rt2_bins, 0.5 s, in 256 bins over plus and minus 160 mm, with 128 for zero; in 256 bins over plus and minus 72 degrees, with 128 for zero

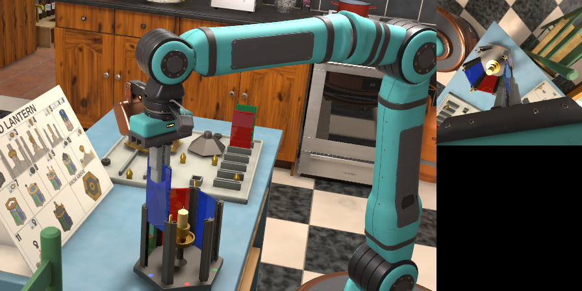R 675 166 252, 0 0 -100, 83 55 0, 4. Camera 789 1118 731, -21 -89 -39, -98 19 8

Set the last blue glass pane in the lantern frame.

0 128 128 61 128 128 128 255
